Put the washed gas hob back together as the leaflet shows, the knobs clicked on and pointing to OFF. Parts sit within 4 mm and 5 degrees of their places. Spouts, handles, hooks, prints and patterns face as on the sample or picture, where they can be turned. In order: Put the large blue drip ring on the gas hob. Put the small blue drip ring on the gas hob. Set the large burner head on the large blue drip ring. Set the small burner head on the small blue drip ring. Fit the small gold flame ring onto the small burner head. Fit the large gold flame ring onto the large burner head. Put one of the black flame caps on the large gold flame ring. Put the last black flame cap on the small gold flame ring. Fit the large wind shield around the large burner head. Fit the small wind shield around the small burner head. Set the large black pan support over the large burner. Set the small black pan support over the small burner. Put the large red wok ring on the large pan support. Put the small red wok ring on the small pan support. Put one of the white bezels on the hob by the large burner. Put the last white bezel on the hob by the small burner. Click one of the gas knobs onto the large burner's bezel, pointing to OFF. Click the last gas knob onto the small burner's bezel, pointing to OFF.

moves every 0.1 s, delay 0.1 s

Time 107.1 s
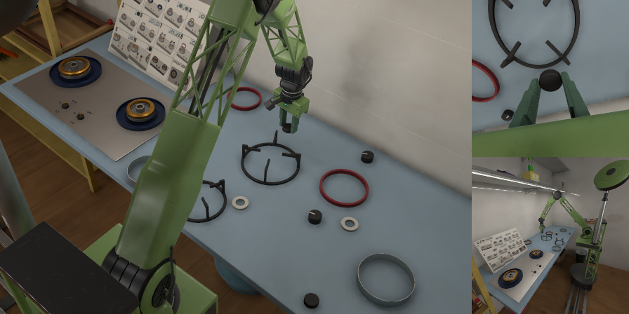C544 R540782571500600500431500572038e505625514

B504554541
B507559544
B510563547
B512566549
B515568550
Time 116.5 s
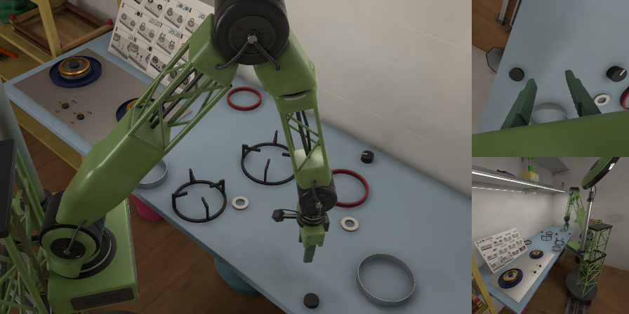C544 R546784446500600500492500600053e506612445

B505494466
B504495474
B503496481
B502498488
hold
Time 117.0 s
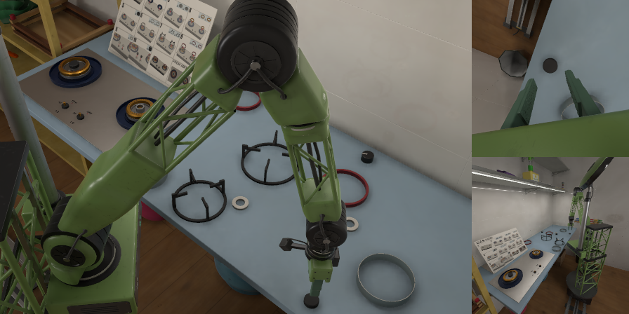C544 R549784424500600500504500600053e509612428

hold
hold
hold
R500507502
R501517504
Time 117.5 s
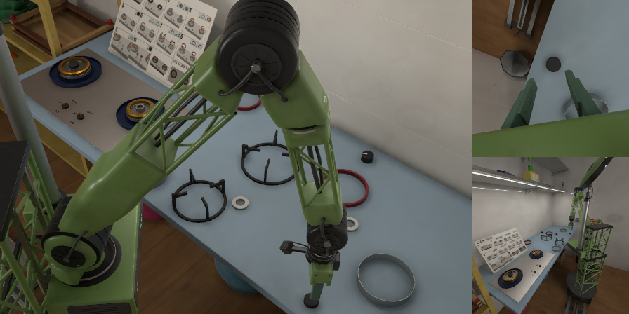C544 R549784422500600500505500600053e509612427

R502531505
R502538506
R501535504
R500526502
R498517500
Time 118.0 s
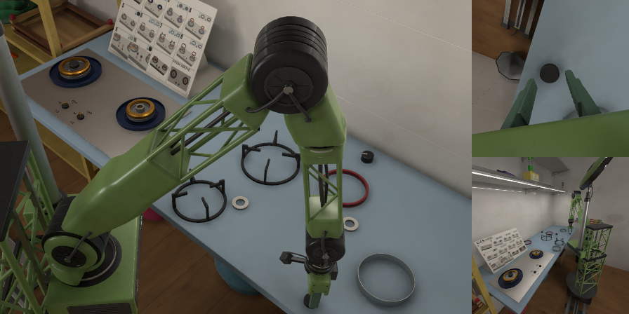C544 R549799425499600500505500600053e523623428

R498511500500500499460
R499505500500500499460
R501501500500500500460
R502500500500500500460
hold
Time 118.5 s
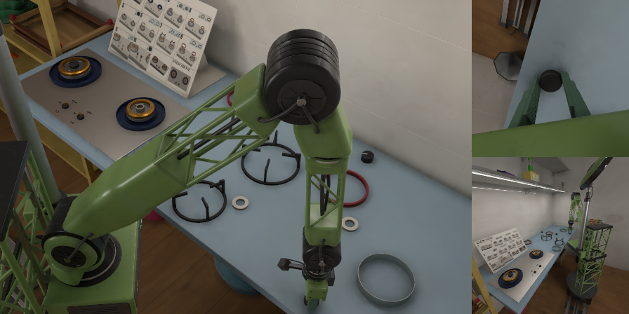C544 R549804425500600500505500600039e527628427

hold
hold
hold
R500494500
R500487500
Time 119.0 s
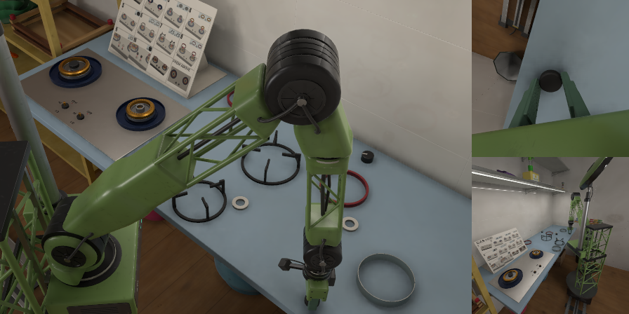C544 R549804425500600500505500600038e527628427

R499476500
R500467501
R499461509
R499462520
R499473530
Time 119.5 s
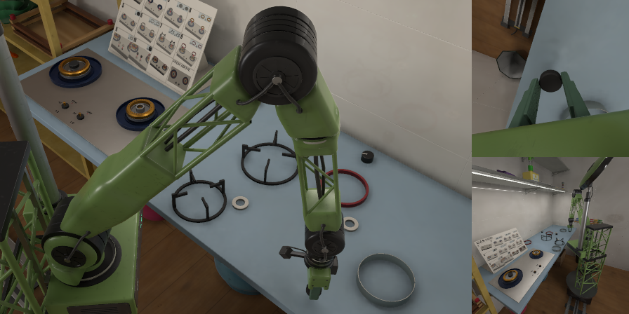C544 R549790426501600500505500600038e515616430

R498485534
R499495528
R499498518
R500500508
R500500502
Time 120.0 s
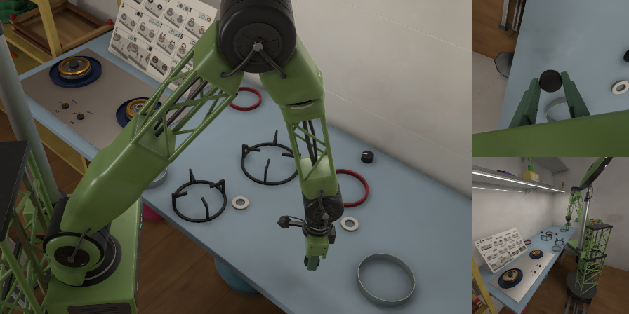C544 R548782441500600500505500600038e508610441

hold
hold
hold
B499500504
B498501512
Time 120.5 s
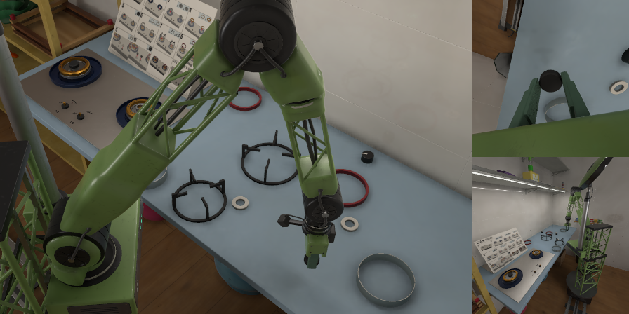C544 R548782441500600500505500600038e508610441

B498503520
B497504528
B496505536
B495506544
B494507551
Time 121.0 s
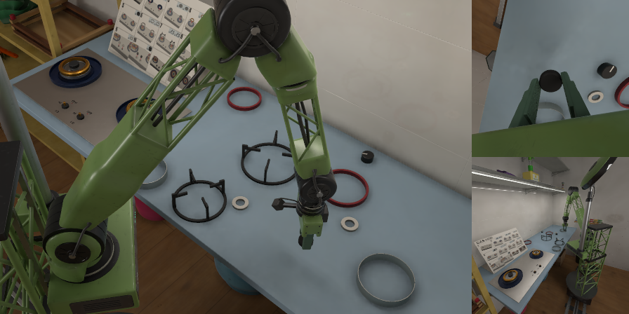C544 R545782459500600500495500600038e506611452

B493508557
B493510562
B494511567
B493512572
B493514576
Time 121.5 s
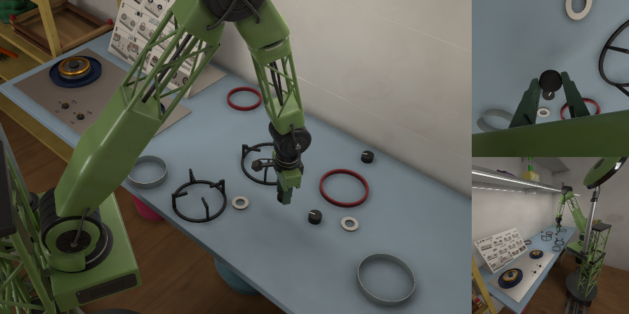C544 R532782499500600500472500596038e496611482

B494515579
B495515581
B496516582
B496517582
B497517582
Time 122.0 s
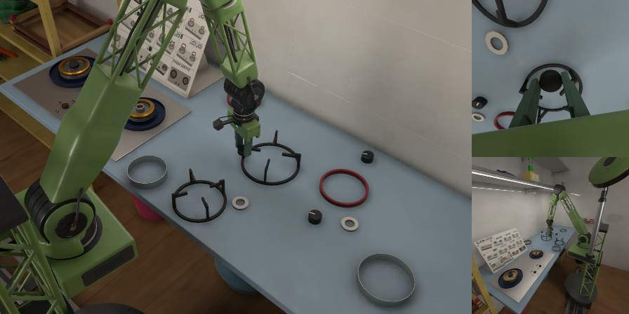C544 R502782547500600500444500583038e473610519

B499516581
B500515579
B501515575
B501514571
B502513567
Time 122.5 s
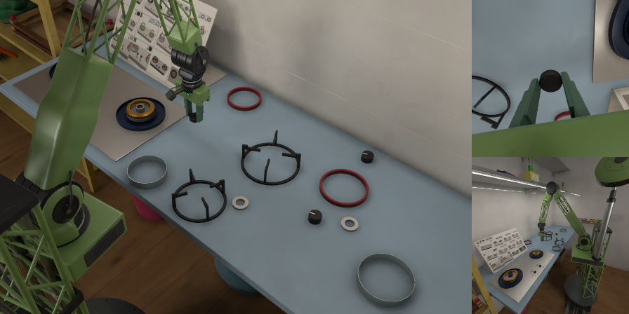C544 R462782585500600500422500563038e441610550

B503511562
B502510556
B502509550
B503507543
B503505535
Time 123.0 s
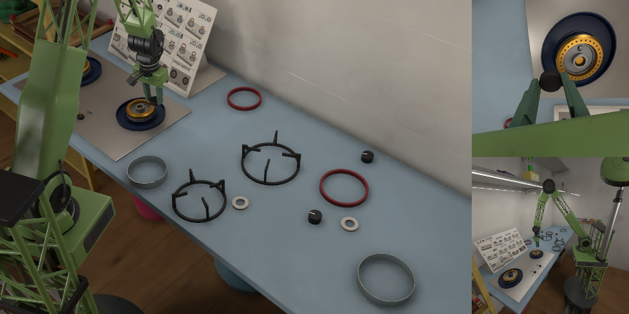C544 R427782606500600500410500544038e413610567

B502504527
B501503519
B501502511
hold
hold
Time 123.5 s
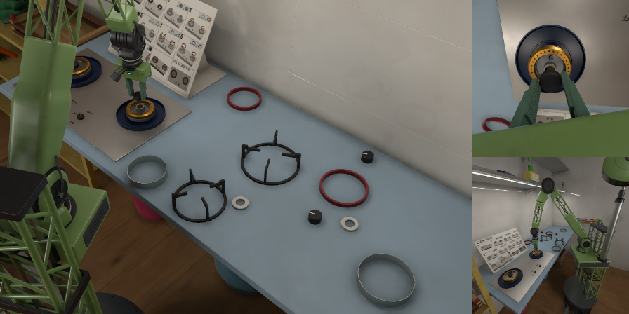C544 R414782611500600500407500537038e402611573

hold
hold
hold
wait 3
R500508499
R500516499
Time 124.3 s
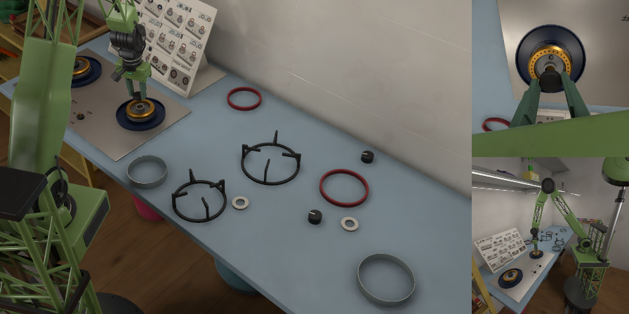C544 R415783611500600500407500537038e402611573

R501522500
R500523499
R500519500
R500513500
hold
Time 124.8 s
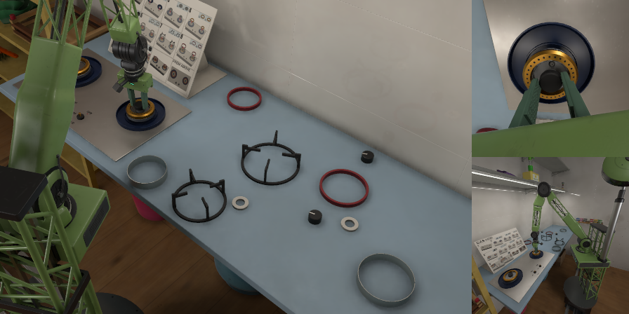C544 R415793611500600500407500537038e405618582

R500501500
R500500500
hold
R500500500500500500510
R500500500500500500506
hold
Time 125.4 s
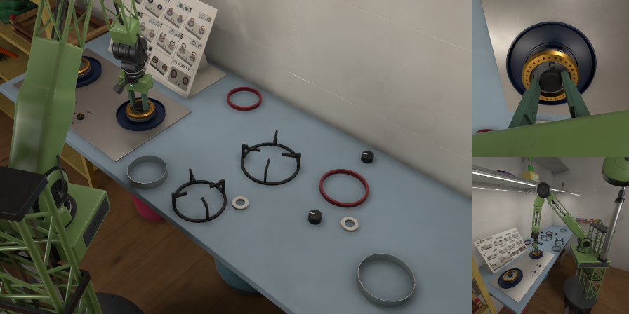C544 R415794611500600500407500537042e405619583

hold
R500499500
R500494500
R501487500
R504479500500498500500
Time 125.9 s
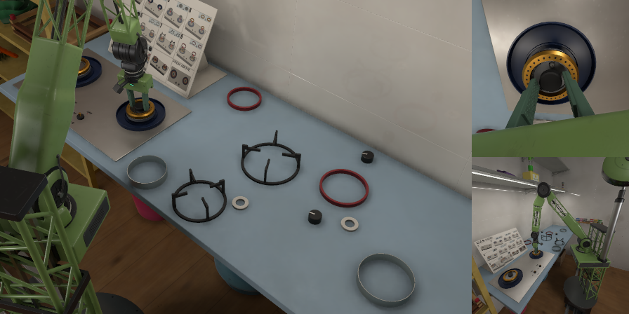C544 R415793611500600500407500537044e405618582

R508475500500495500471
R511483499500494500500
R511493499500495500500
R507499501499497500500
hold
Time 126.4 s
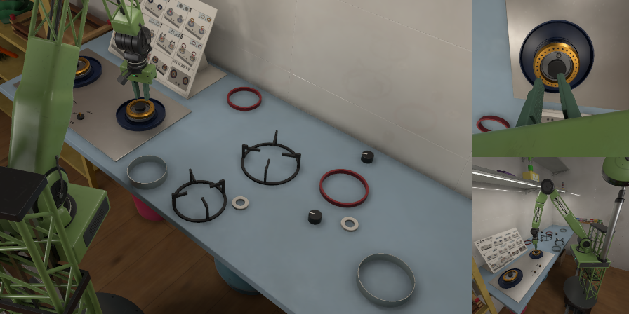C544 R419784611500600500405500530018e405612574

hold
hold
hold
hold
B499499498
B497494492
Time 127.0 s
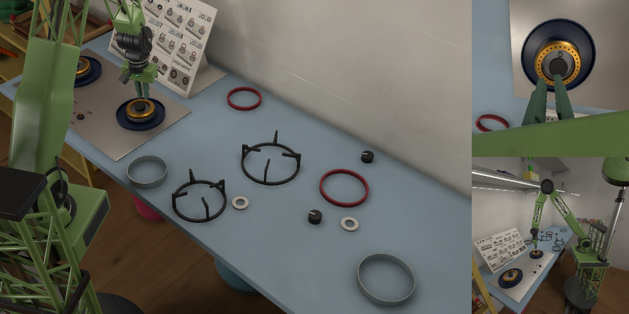C544 R420784611500600500404500529015e406612574

R501500499 B493487484
B489479475
B487472467
B484466460
B482459453
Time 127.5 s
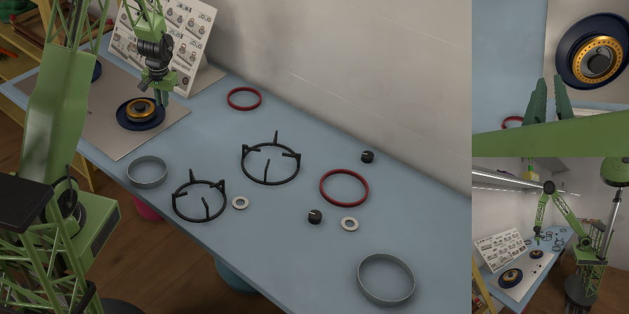C544 R441784598500600500407500538015e421612565

B481453447
B481448442
B483443438
B485439436
B487436434
